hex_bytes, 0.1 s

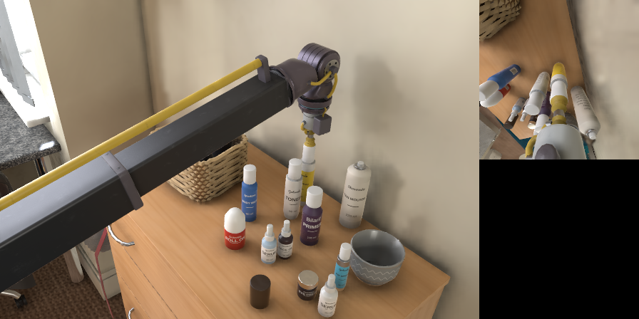R 154 511 805, 0 100 0, 84 -1 54, 0. Camera 667, 0 56 83, 100 0 0

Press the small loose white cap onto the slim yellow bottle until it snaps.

7FB7FD7EC7F5801800FFF
